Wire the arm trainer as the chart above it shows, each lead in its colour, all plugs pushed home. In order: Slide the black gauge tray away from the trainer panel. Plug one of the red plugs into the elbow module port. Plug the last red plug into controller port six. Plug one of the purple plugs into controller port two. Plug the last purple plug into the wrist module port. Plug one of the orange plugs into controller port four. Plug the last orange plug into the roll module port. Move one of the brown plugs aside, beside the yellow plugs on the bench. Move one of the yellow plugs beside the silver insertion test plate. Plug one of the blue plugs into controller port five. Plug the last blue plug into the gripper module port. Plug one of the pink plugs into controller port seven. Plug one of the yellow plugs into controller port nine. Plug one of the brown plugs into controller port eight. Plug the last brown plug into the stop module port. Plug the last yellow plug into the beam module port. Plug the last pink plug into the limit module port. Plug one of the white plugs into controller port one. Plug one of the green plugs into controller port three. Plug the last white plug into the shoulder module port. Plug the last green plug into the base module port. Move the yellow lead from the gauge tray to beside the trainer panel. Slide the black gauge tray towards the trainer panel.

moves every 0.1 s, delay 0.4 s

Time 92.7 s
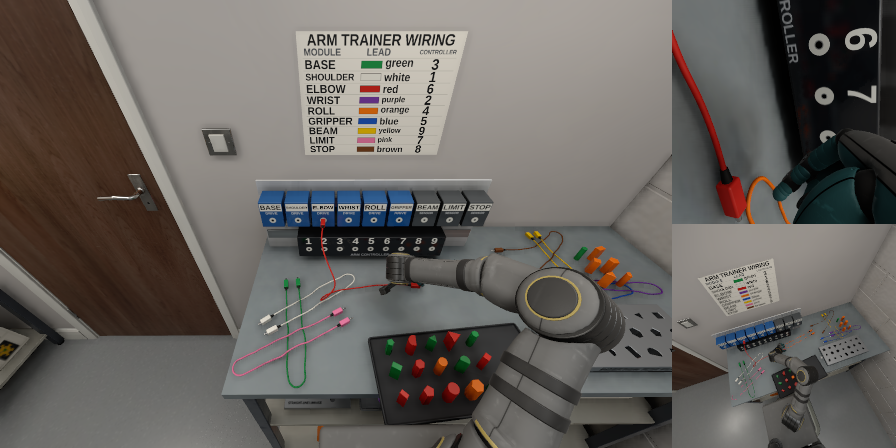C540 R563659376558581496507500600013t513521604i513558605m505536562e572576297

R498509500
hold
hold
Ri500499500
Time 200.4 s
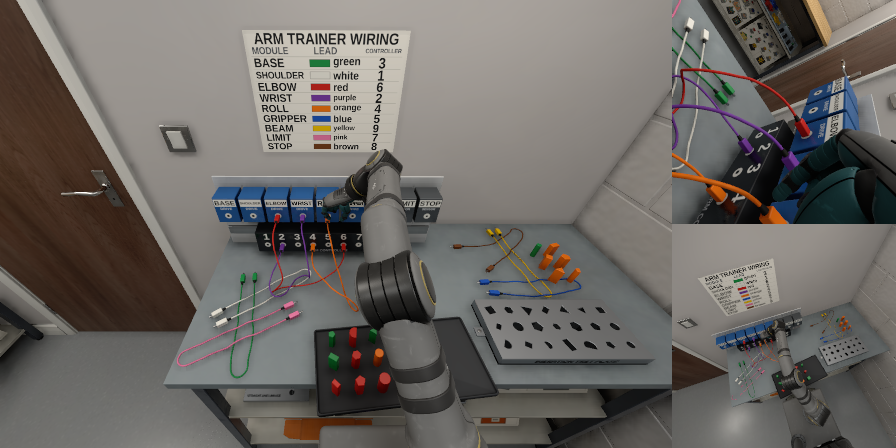C540 R501614393501596528401497515013t513522604i513558605m505537562e520572302

B503436500
B503431500
B503428499
B503426499
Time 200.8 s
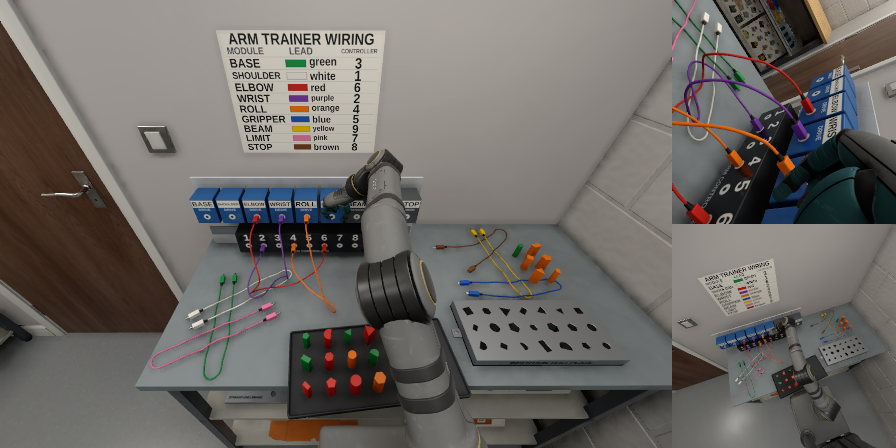C540 R501614393501596528401497515013t513522604i513558605m505537562e523572302

B503425499
B504424500
B504425499
B503428499
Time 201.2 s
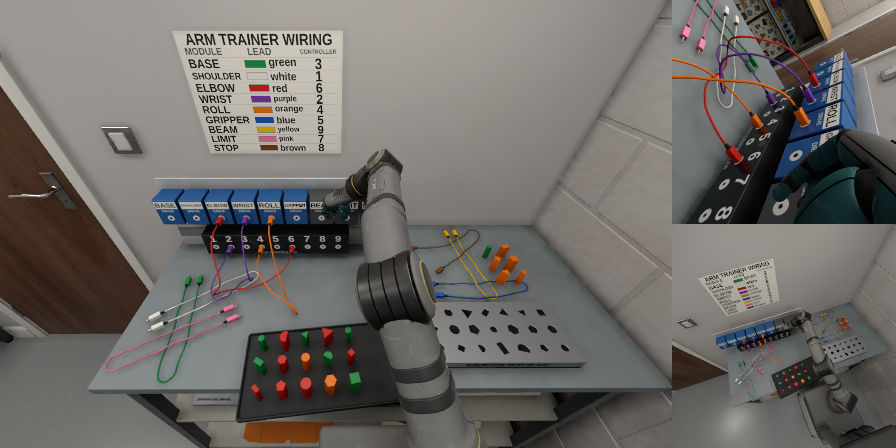C540 R501614393501596528401497515013t513522604i513558605m505537562e523572302

B503433499
B503438500
B503443500
B502449500
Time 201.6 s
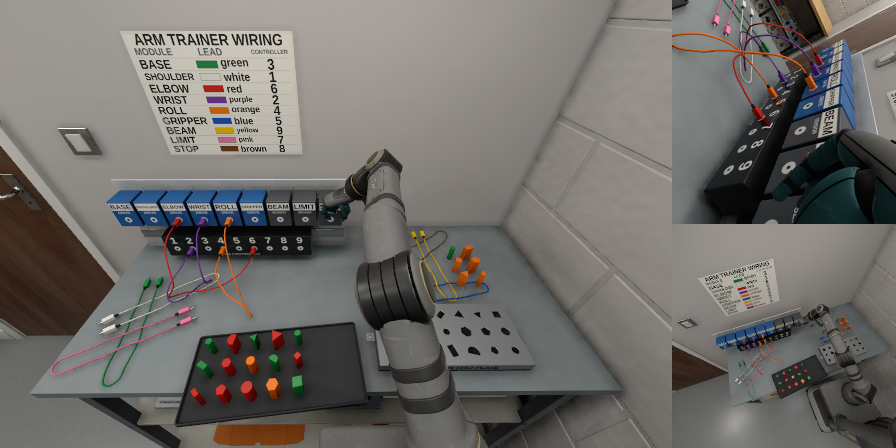C540 R501614393501596528401497515013t513522604i513558605m505537562e519572301

B502457499
B501466499
B501476500
B501485500
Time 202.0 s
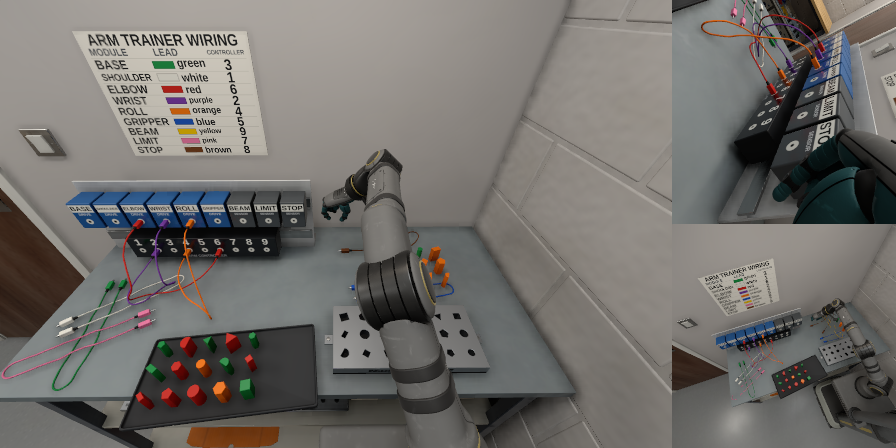C540 R501614393501596528401497515013t513522604i513558605m505537562e519572301

hold
hold
hold
hold
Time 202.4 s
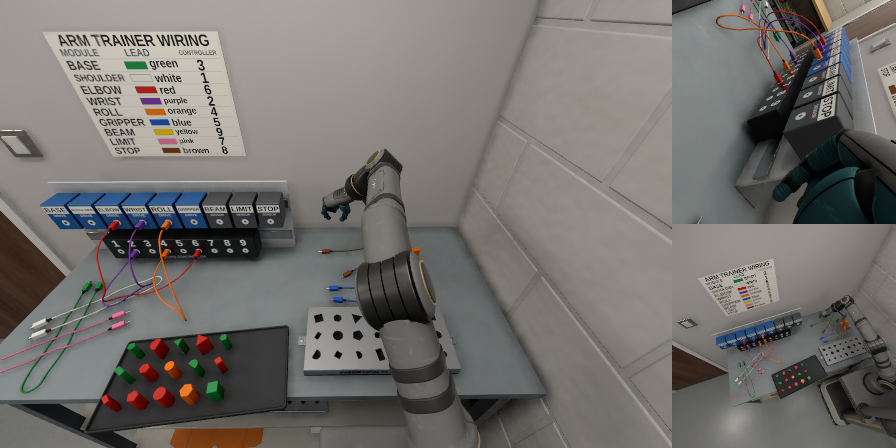C540 R500614393501596528401497515013t513522604i513558605m505537562e519572301

hold
R505505499495504501500
R509512497490510502500
R515524497482517505500
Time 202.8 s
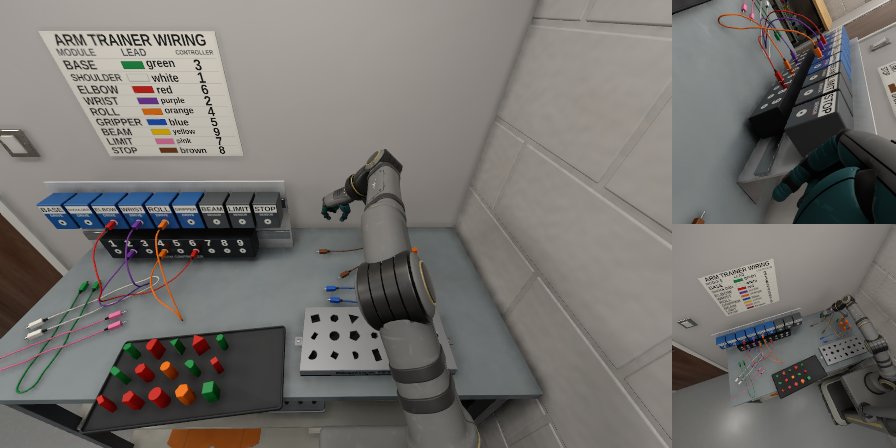C540 R501614393501596528401497515013t513522604i513558605m505537562e519572302

R519535498477524507500
R524547501472529510500
R526556504470532513500
R528562506470533516500
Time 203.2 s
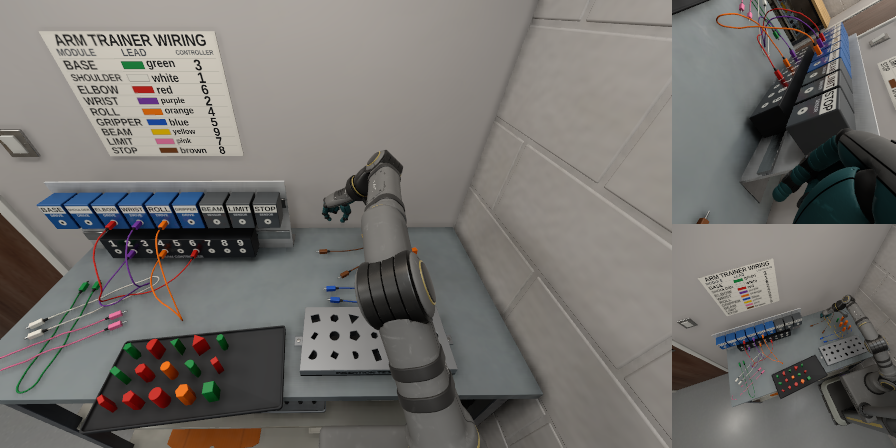C540 R502615393501597524402497518013t513522604i513558605m505537562e519572302

R528564507471533519500
R527562506474531520500
R524557505478529520500
R520546504484524517500
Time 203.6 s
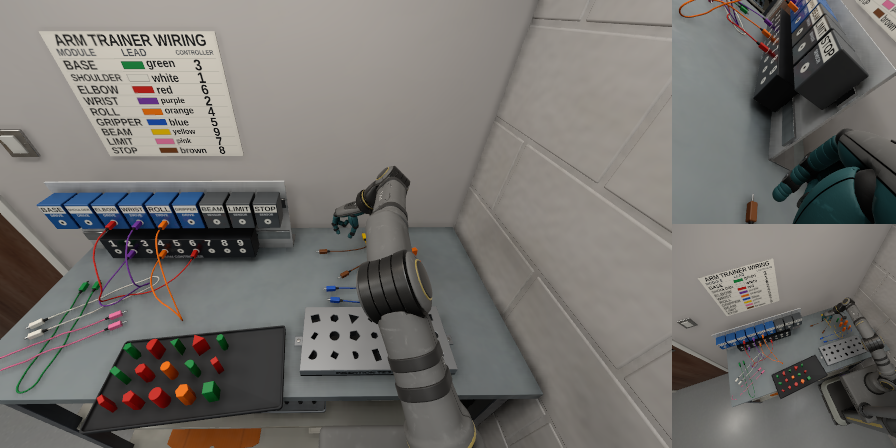C540 R509631392492599492414497552013t513522604i513558605m505537562e522580310

R515534503489518513500
R509520502494511508500
hold
hold
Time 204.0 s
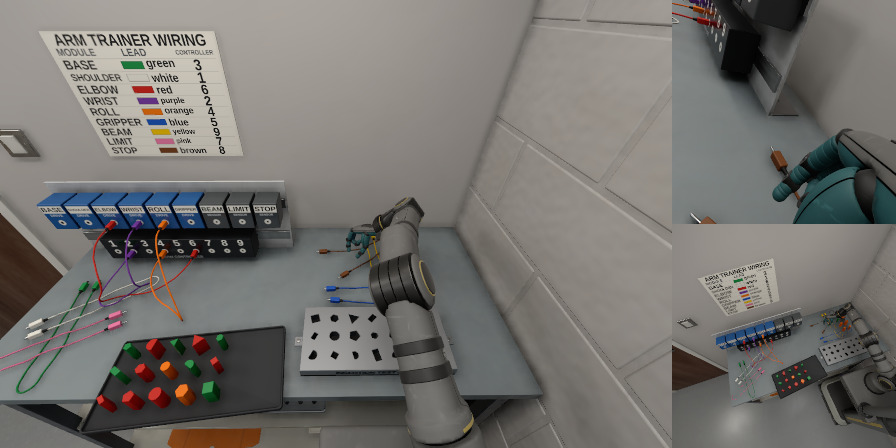C540 R516651393464589472438499578013t513522604i513558605m505537562e529590317

hold
hold
R492502494500502500500
R483505487500504500500
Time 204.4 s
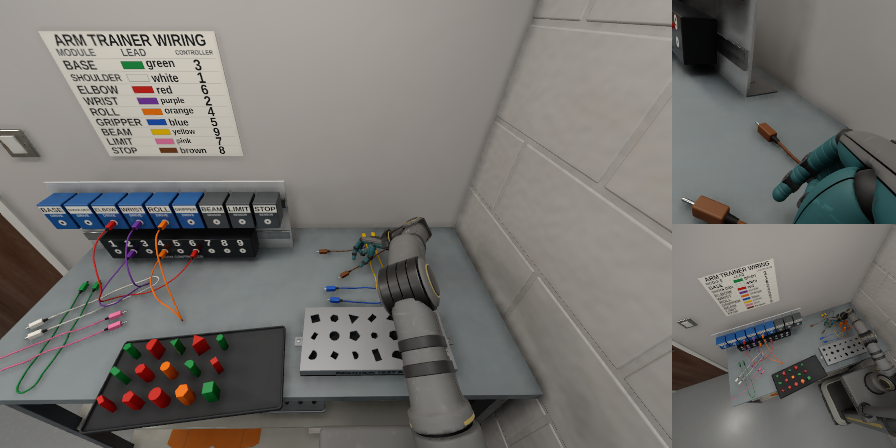C540 R519658394452583471448500586013t513522604i513558605m505537562e531592318

R475510482500505500500
R475513482500505500500
R481515486
R488515491
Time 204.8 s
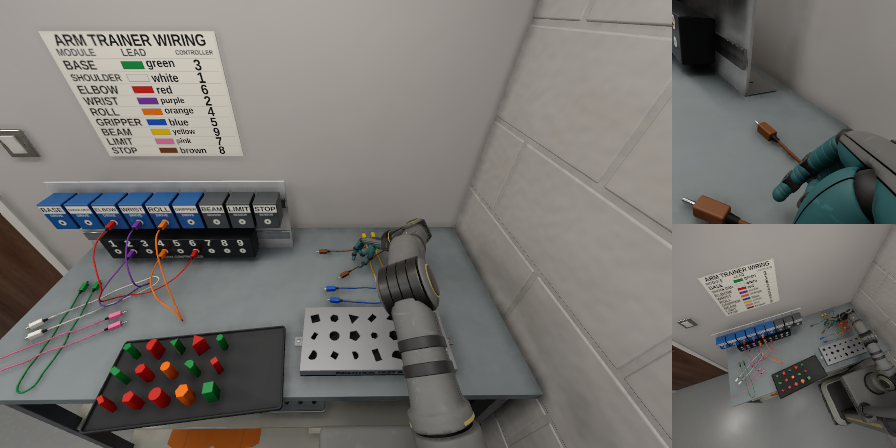C540 R517659392452583472450500587013t513522604i513558605m505537562e529590317

R494511495
hold
hold
hold
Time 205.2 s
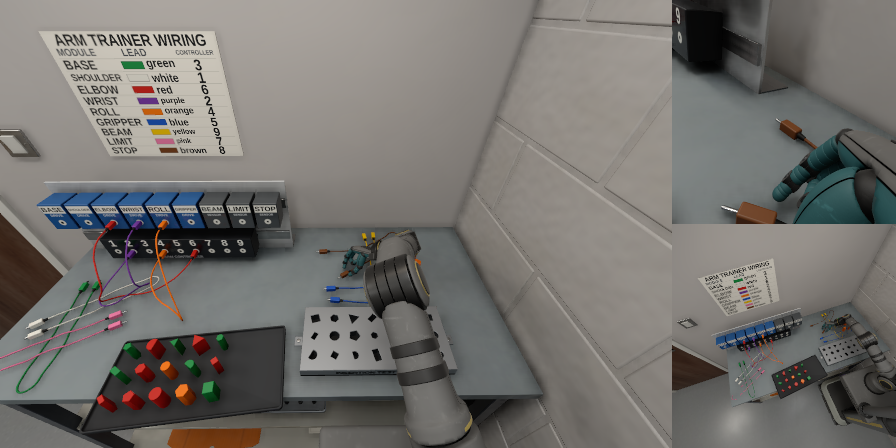C540 R510663388450583474454500589013t513522604i513558605m505537562e524587314

Rt500504500i500495500
hold
Rt500504500i500494500
Rt500504500i501494500
Ri501494500
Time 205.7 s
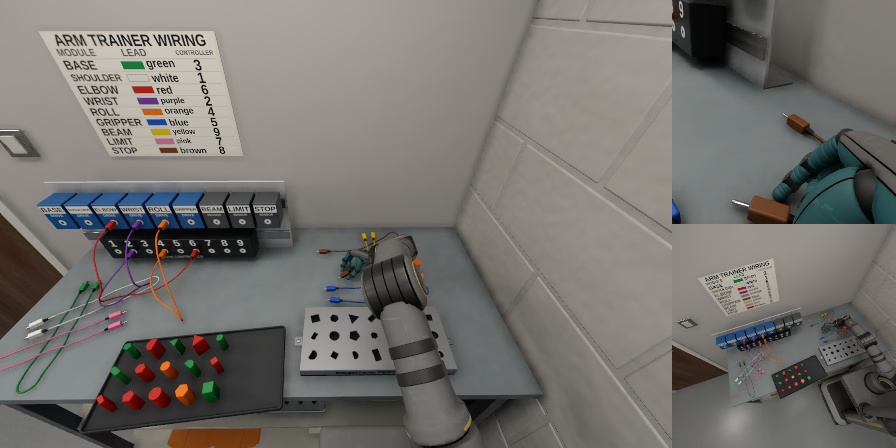C540 R509665387450583474454500589013t513522604i513558605m505537562e523587314

Rt500503500i501493499
Rt499500500i500497499
Rt500505499i501494498m500500499
Rt500510497i501489496m500500497
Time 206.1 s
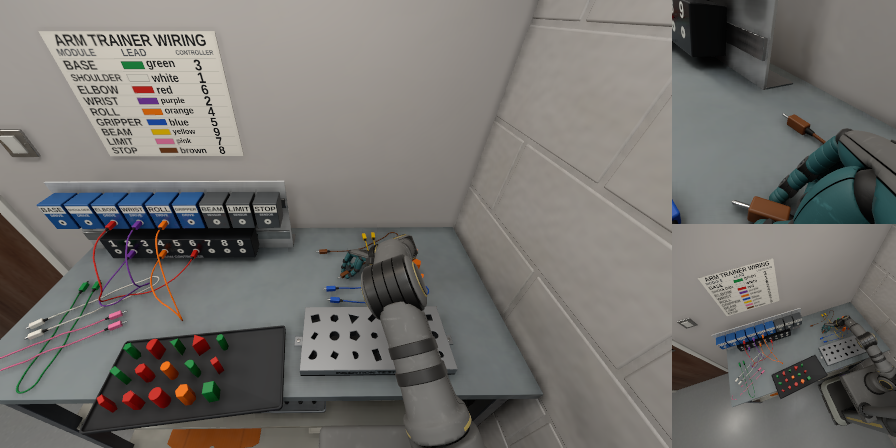C540 R509665387450583474454500589005t513527604i514551606m505537562e523587314

Rt501513496i502486495
Ri502487495m500500497
Rt500514495i502487495m500500497
hold
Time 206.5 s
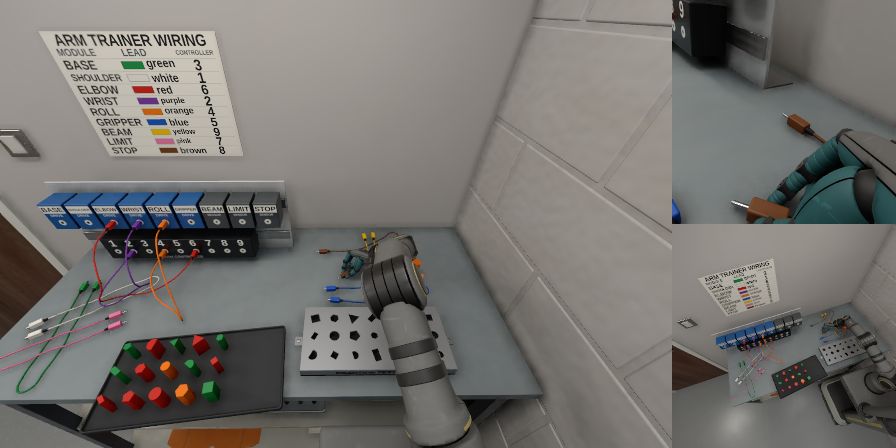C540 R509665387450583474454500589003t513527604i514549605m505537561e523587314

Rm500500497
hold
hold
R502490505499499503500t500513496m500500498
R504481510497498506500
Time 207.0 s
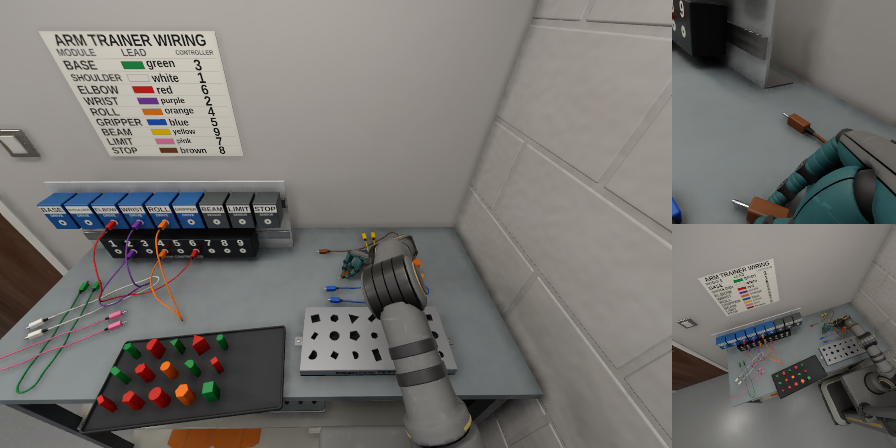C540 R509665387450583474454500589002t513528604i513548605m505537556e523587314

R508476520496497508500t501511496i502489496m500500498
R510479528496499508500t500507498i501493498m500501498
R512486535497503506500t501506498i501495498m500500499
R512491539498508503500t500507498i501494498
R512494539500512502500t501508498i502492498
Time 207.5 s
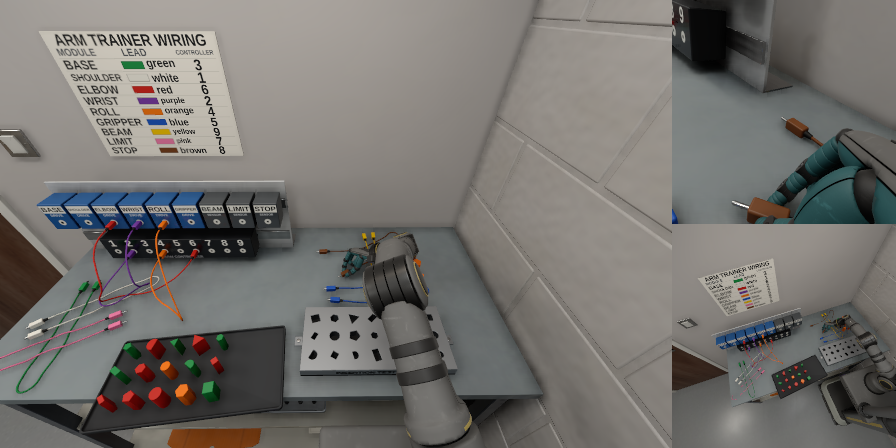C540 R509662388449581473453500588002t513528604i513548605m505537555e525588315

R512496538500514501500t501510497i502490497
R512497535501515500500t501511497i502489496
R513498532501516500500t501512496i501487495
R515498528501516500500t501514496i501487495
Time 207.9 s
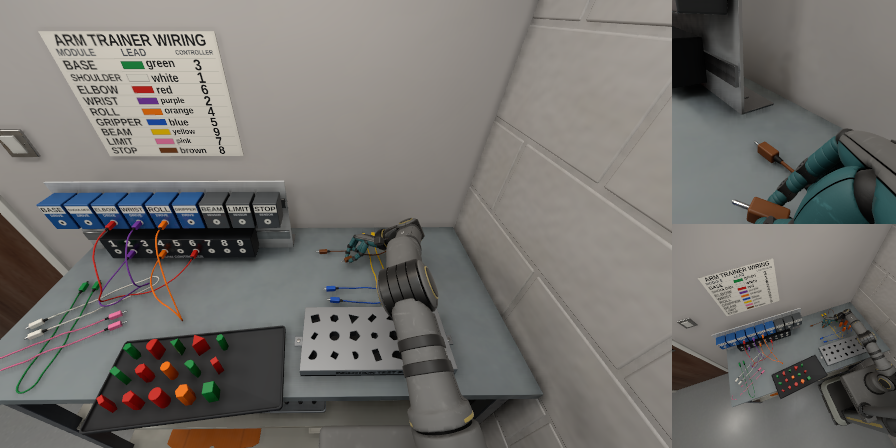C540 R513656400442576471456501590003t513527604i513549605m506538553e533598320

R517499524501516500500i502487495
R520499521501516499500
R522500519501516498500t501509497i502491497
R524501517501515497500t500506498i500494498
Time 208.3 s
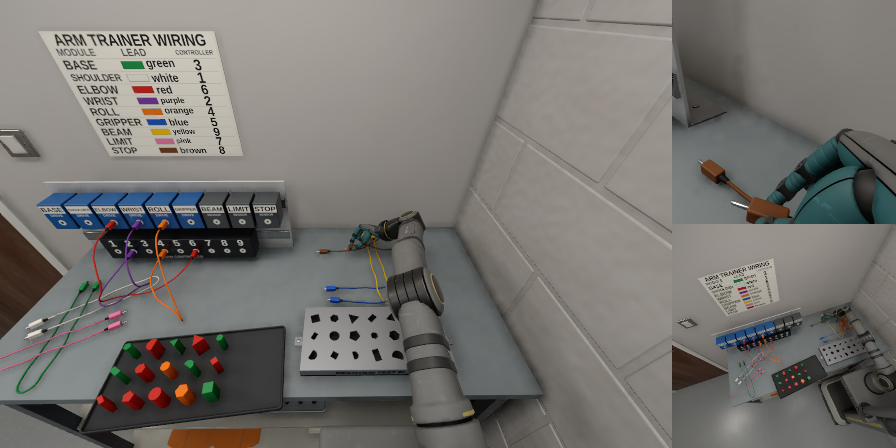C540 R517656411438576481471500596002t513528604i513548605m506537553e537604322

R526501515500515497500i500494498
R528502513500515496500m500500501
R530502512500515496500
R532503511500515496500
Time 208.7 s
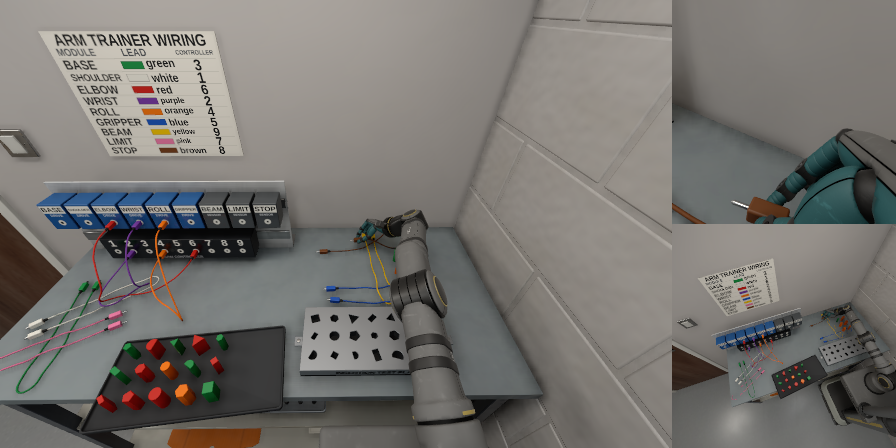C540 R523655419437577493489500599003t513528604i514548606m506537553e539606322

R535504509500515496500
R539506507500514497500
R541507504500512498500
R539510501500509499500
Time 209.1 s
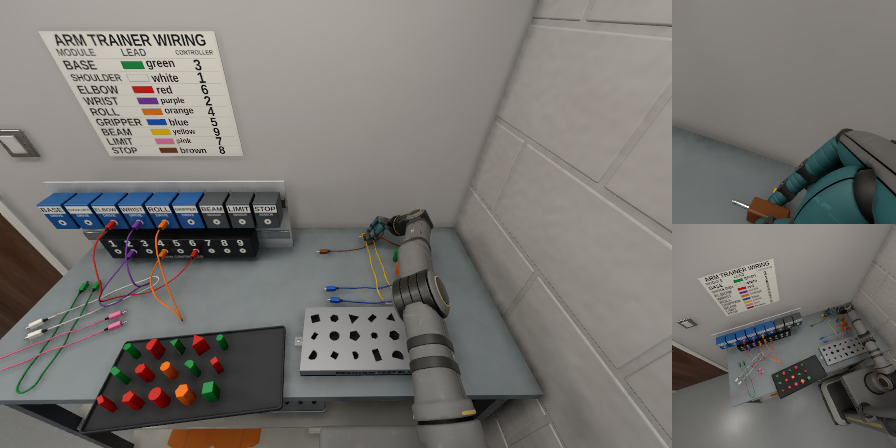C540 R532656423440580503505500600003t513527604i513549606m506537554e540605322

R534513499500507499500
R526516498
R517516498
R510512499500501500500
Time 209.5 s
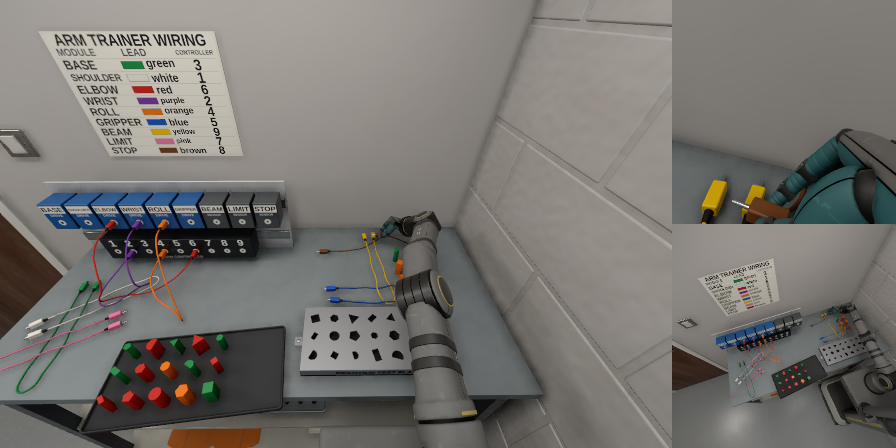C540 R545659426443581511520500598003t513527604i513549606m506537554e543606322

hold
hold
hold
hold
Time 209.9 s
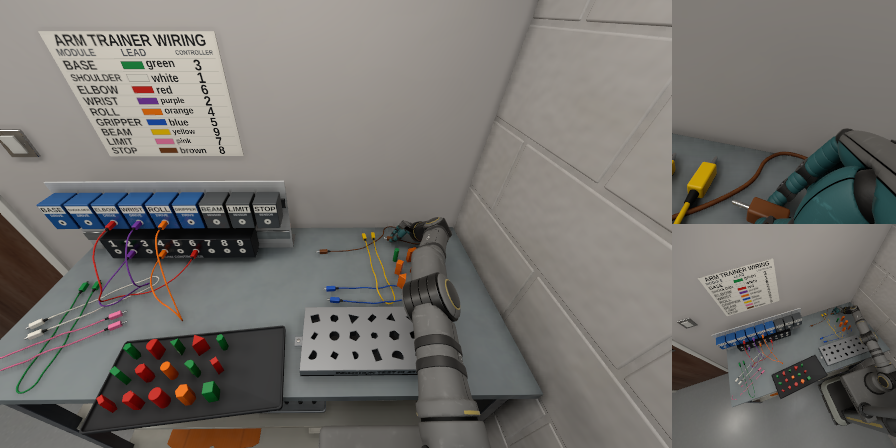C540 R553664425444582514525500597003t513527604i513549606m506537554e546609322

Rt500503499i500497499
Rt501500500i500499500
Rt500499500i500501500
Rt500498500i500502500
Rt500498500i500502500
Rt500497500i500503500
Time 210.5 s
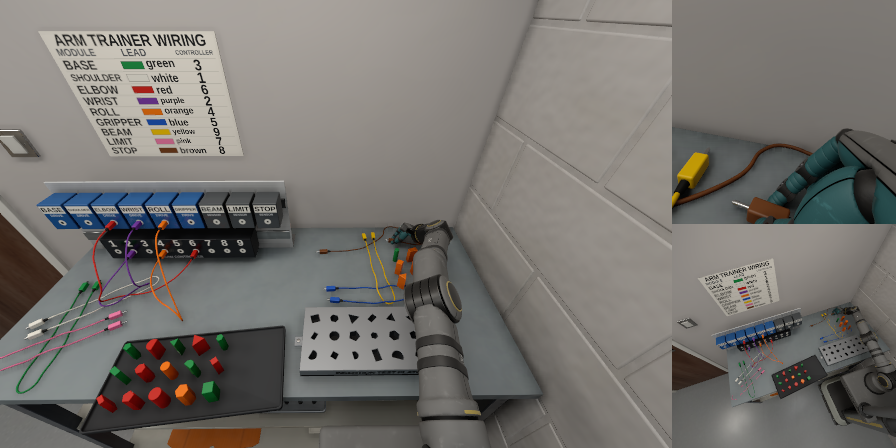C540 R554665425444582514525500597004t513527604i513549606m506537554e546609322

Rt500495500i500507500m500500502
Rt500496500
Rt500498500m500498504
Rm500498504
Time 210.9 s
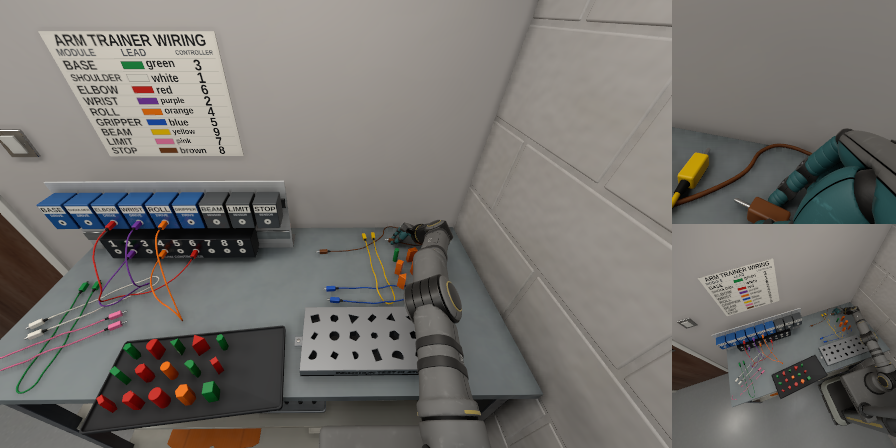C540 R554665425444582514525500597007t513525604i513551606m506537554e546609322

Rm500500505
hold
Rm500501503
hold
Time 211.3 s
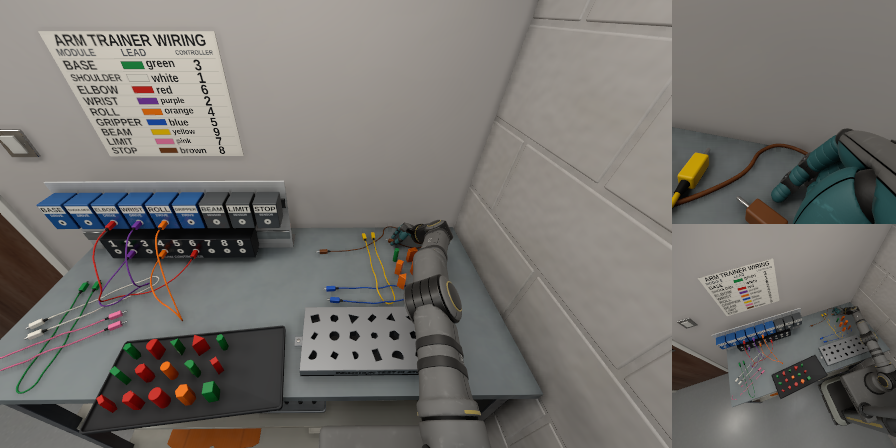C540 R554664425444582514525500597014t513521604i513557606m506537556e546609322

hold
R500489499501501501500
R499478499503502504500
R497468498509506510500
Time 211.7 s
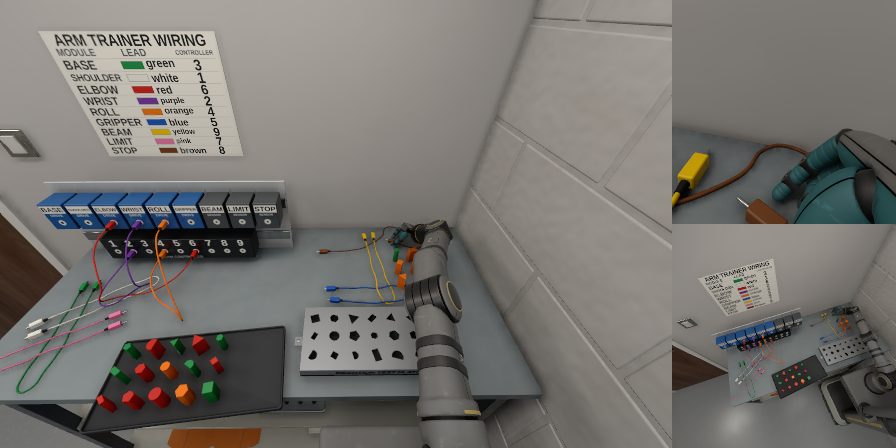C540 R554665425444582514525500597014t513521605i513558606m506537562e546609322

R494466496516510517500
R490469494523516521500e485455489
R485474493528521521500e481459487
R480481492528527516500e470467487
R477488492525534509500
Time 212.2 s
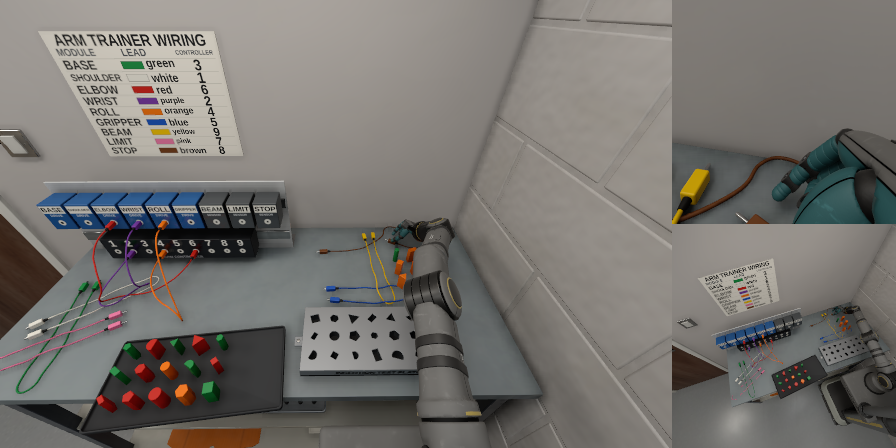C540 R553658425440577521529497596014t513521605i513558606m506537562e543601321

R477495491517539503500
R476501491509541499500
R479506492500537499500
R481509494493531501500
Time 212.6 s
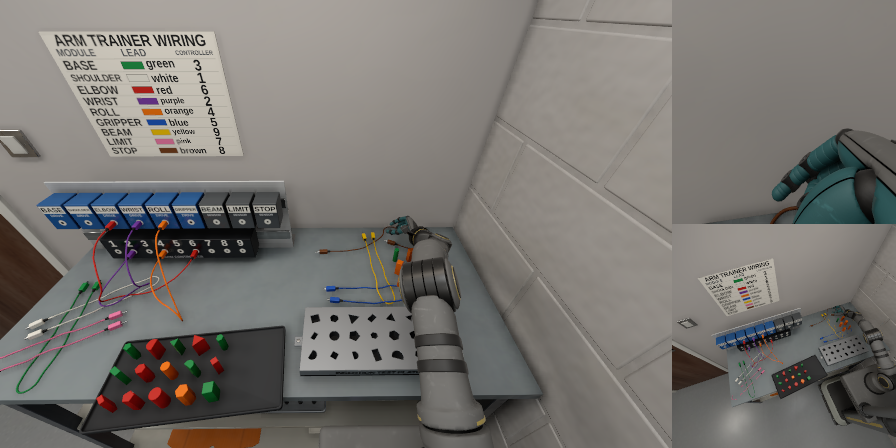C540 R547648425435551556553478582014t513521605i513558606m506537562e535589317

R483510496489525503500
R483511497488522504500
R481511498486517507500e467517488
R480513499485514509500e490505496
